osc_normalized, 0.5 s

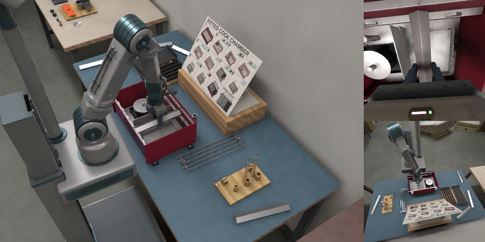R 358 93 112, 0 -1 -100, 7 -100 1, 36. Base. Camera -10 -899 1252, 30 61 -74, 89 -45 0

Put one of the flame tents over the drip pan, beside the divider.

[-0.001, 0.003, -0.003, 0.004, 0.001, -0.002, 0.07, 0.000, 0.000, 0.000]
